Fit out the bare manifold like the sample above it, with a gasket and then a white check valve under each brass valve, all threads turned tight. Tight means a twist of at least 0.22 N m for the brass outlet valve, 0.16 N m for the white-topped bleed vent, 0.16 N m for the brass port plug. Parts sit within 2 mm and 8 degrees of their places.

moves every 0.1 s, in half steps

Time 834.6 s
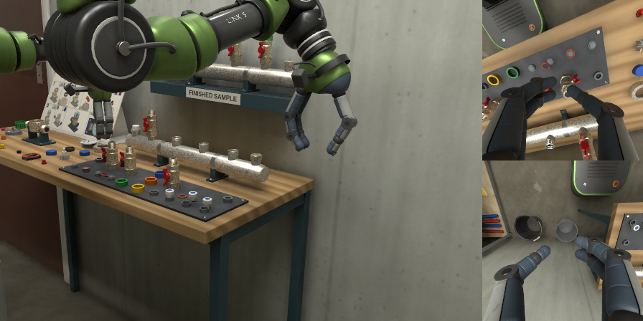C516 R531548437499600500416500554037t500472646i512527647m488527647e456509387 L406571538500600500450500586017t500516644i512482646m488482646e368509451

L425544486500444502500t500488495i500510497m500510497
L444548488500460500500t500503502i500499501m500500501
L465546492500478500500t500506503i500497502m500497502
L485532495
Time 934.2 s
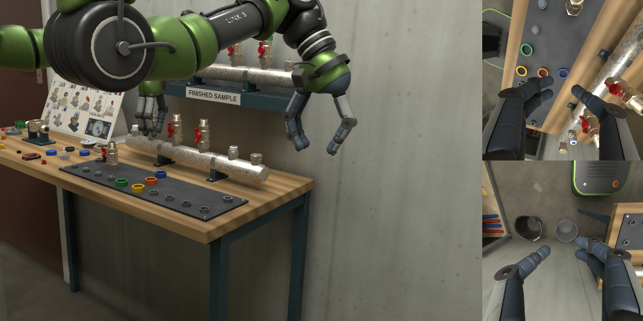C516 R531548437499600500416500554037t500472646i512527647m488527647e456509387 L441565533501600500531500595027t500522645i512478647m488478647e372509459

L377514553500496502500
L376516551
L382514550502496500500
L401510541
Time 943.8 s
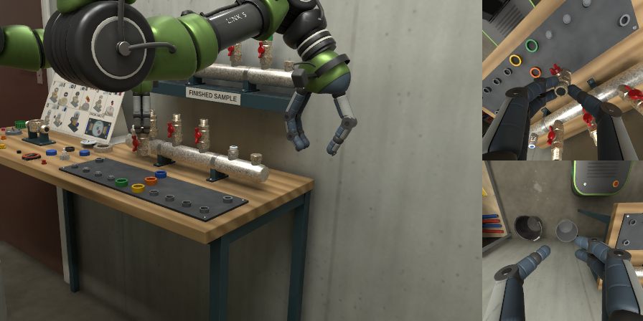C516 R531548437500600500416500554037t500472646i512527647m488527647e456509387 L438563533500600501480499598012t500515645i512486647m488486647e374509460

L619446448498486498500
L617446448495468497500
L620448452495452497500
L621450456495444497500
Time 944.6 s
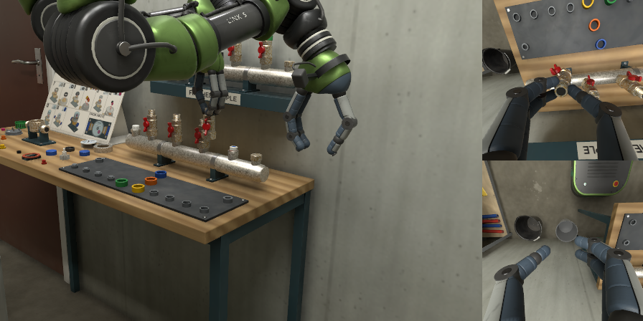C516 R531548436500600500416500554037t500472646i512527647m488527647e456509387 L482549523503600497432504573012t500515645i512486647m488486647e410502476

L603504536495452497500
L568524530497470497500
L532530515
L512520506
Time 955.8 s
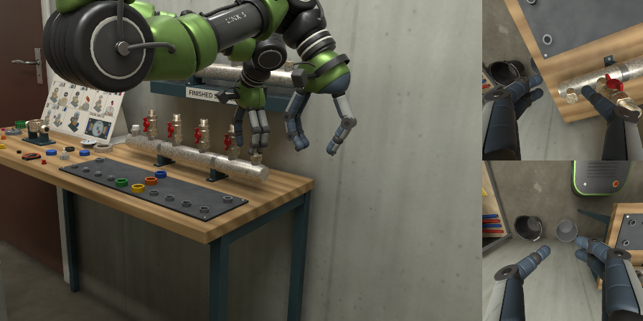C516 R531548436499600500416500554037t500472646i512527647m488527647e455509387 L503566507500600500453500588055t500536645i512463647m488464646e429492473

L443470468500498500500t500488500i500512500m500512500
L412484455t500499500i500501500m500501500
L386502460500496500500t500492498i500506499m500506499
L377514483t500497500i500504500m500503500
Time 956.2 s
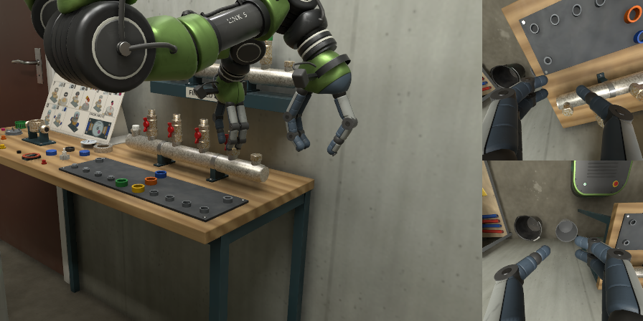C516 R531548436499600500416499554037t500472646i512527647m488527647e455509387 L488564501500600500452500587039t500528645i512471646m488471646e415501469

L383526517500496500500t500496500m500505500
L391536545t500500501i500501500m500501500
L403540567500496500500t500488497i500509498m500509498
L407542579t500499500i500502500m500501500
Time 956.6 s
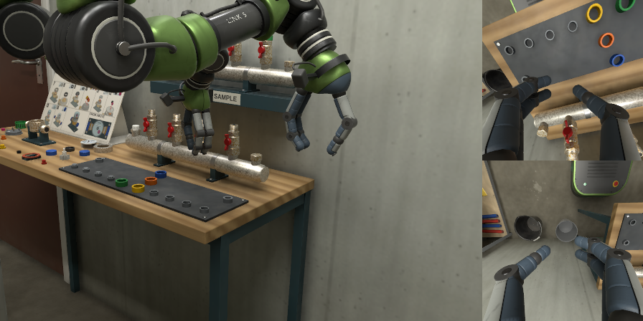C516 R531548436499600500416500554037t500472646i512527647m488527647e456509387 L470570509500600500450500586027t500521644i512477646m488477645e398506468

L410542582t500493498i500506499m500506499
L412542582500498502500t500506502i500498501m500497501
L414542581500496502500
L417540578m500497501
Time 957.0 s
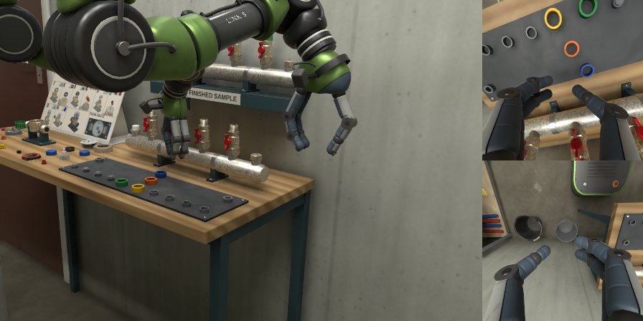C516 R531548436500600500416500554037t500472646i512527647m488527647e456509387 L456577523500600499448501586031t500525645i512477646m488476646e390508469

L431534565502498500500
L448524549
L469512528
hold
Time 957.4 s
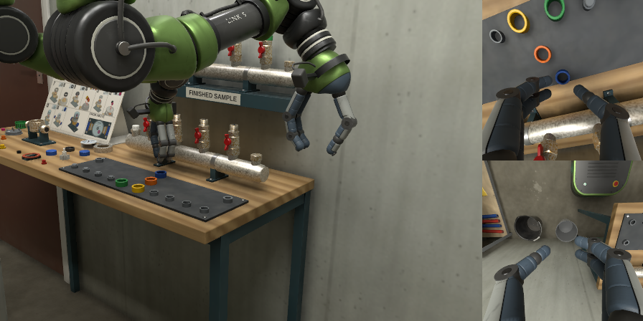C516 R531548437500600500416500554037t500472646i512527647m488527647e456509387 L447582531500600500448500585033t500526646i512476647m488476646e386509469

hold
L498500498
hold
hold
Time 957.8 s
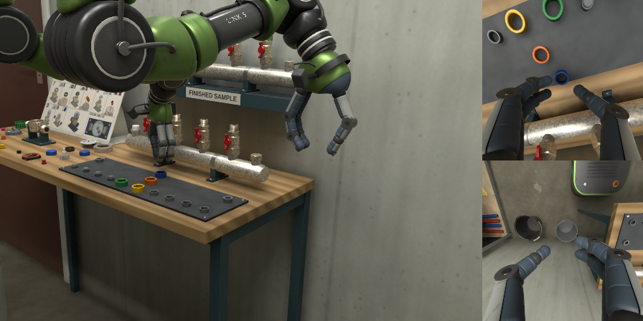C516 R531548436500600500416500554037t500472646i512527647m488527647e456509387 L447582532500600500448500585033t500526646i512476647m488476646e386509469

hold
L498514500
L500528500
L500540500
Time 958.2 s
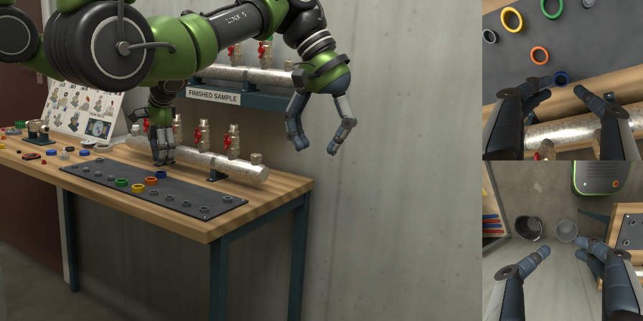C516 R531548436500600500416500554037t500472646i512527647m488527647e456509387 L447585532500600500448500585033t500526646i512476647m488476646e387508469

L500542498
L500538498
L500534498
hold
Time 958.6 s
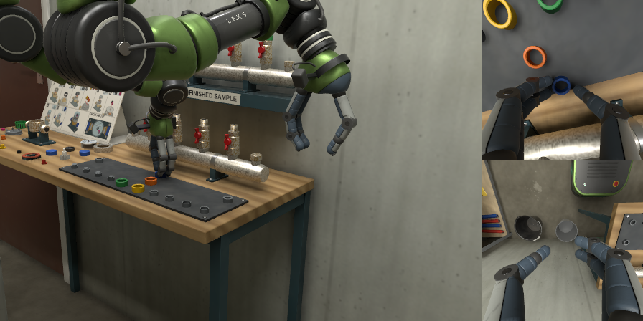C516 R531548437500600500416500554037t500472646i512527647m488527647e456509387 L447591532500600500448500585033t500526646i512476647m488476646e388508470

L498510498
hold
hold
hold
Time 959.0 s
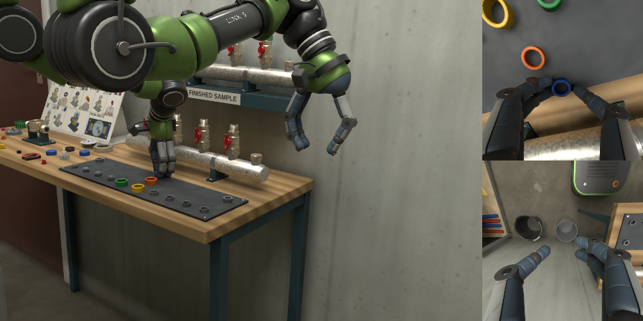C516 R531548436500600500416500554037t500472646i512527647m488527647e456509387 L447592532500600500448500585033t500526646i512476647m488476646e389508471

Lt500491500i500508500m500508500
Lt500498499i500501500m500501500
Lt500494498i500504499m500504499
Lt500499500i500505500m500505500
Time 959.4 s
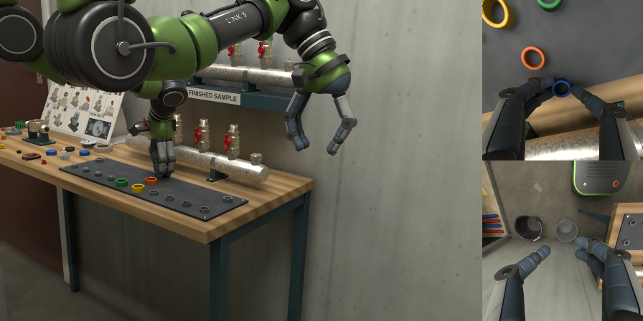C516 R531548436500600500416500554037t500472646i512527647m488527647e456509387 L447592532500600500448500585024t500521645i512479646m488479646e389508471

Lt500501500i500505500m500505500
Lt500501500i500499500m500499500
Lt500496498i500500499m500500499
Lt500491498i500502499m500502499
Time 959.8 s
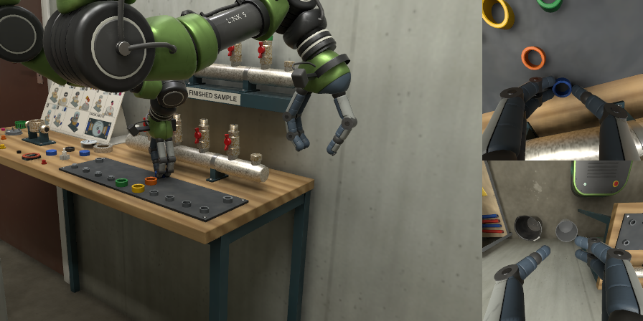C516 R531548436500600500416500554037t500472646i512527647m488527647e456509387 L447592532500600500448500585024t500521645i512480646m488480646e389508471

Lt500491497i500505498m500505498
Lt500493498m500506498
L500486500i500507498m500507498
L500460500
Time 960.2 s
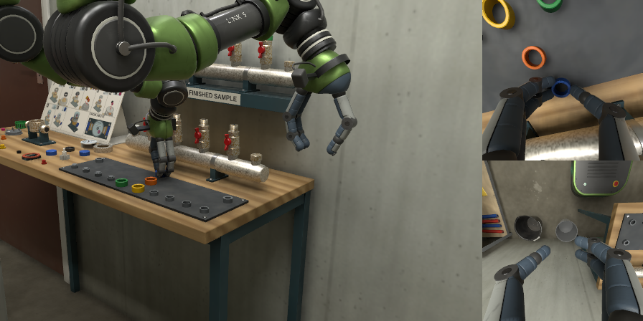C516 R531548437500600500416500554037t500472646i512527647m488527647e456509387 L447591532500600500448500585021t500519644i512481646m488480646e389508470

L498436498
L498418498
L498410500
L500406502
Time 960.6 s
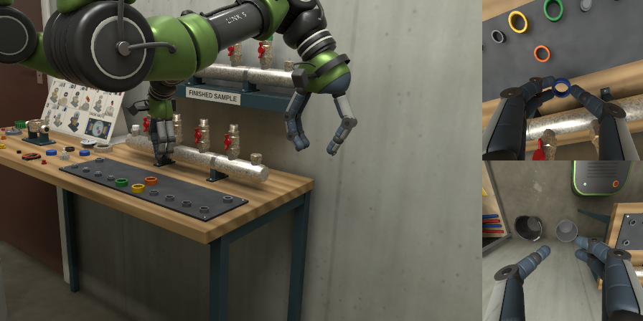C516 R531548436500600500416500554037t500472646i512527647m488527647e456509387 L447577532500600500448500585021t500519644i512481646m488481646e386509469

L503406512
L506404525
L511408547
L515414566
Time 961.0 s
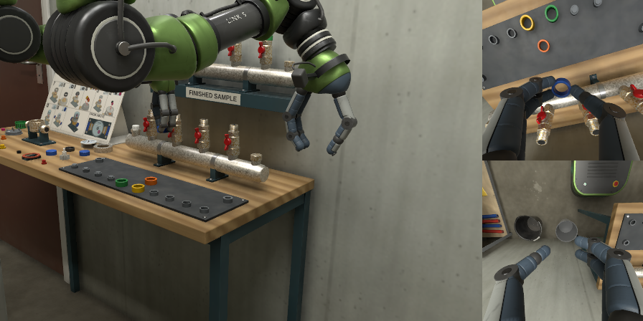C516 R531548436500600500416500554037t500472646i512527647m488527647e456509387 L449561537500600500448500585021t500519644i512481646m488481646e387508470

L520422586
L523430599
L522440596
L518454580
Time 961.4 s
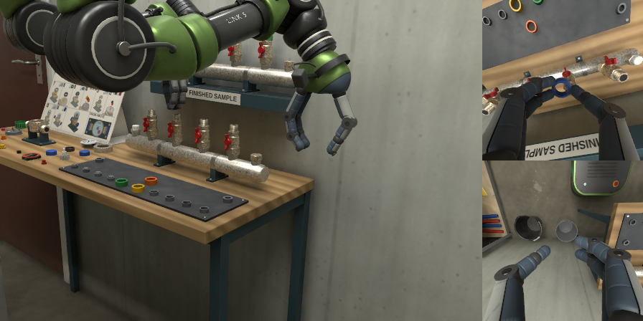C516 R531548437499600500416500554037t500472646i512527647m488527647e456509387 L453550553500600500448500585021t500519644i512481646m488481646e397505480

L512468553
hold
hold
hold
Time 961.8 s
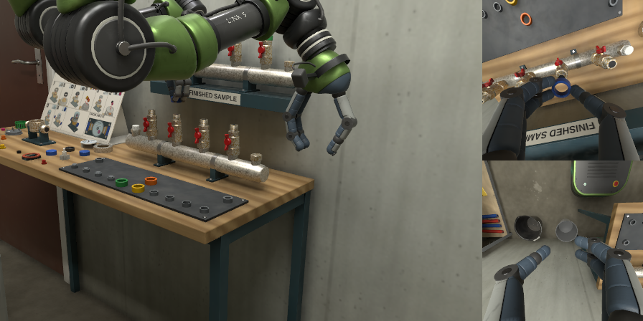C516 R531548437500600500416500554037t500472646i512527647m488527647e455509387 L454547558500600500448500585021t500519644i512481646m488481646e400503485

hold
hold
hold
hold
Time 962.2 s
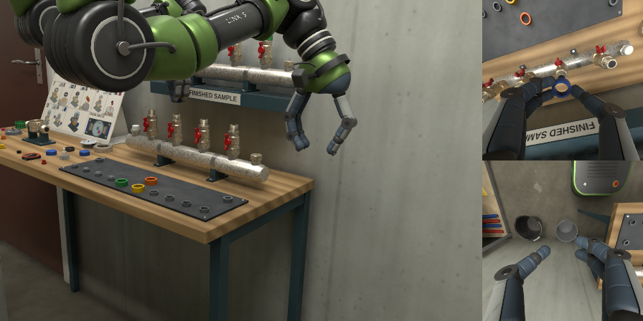C516 R531548437500600500416500554037t500472646i512527647m488527647e455509387 L454547558500600500448500585021t500519644i512481646m488481646e400503485

hold
L500500498
hold
hold
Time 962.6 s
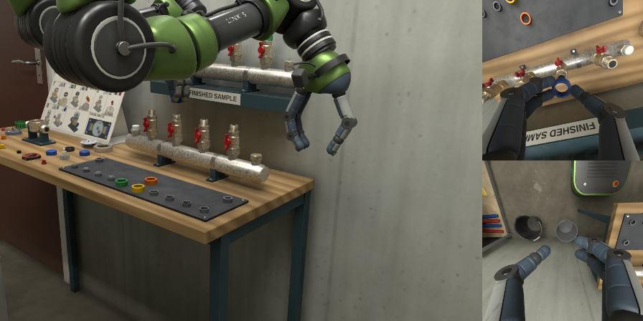C516 R531548436500600500416500554037t500472646i512527647m488527647e455509387 L454547558500600500448500585021t500519644i512481646m488481646e400503485

hold
L498510500
L498522500
L498532498
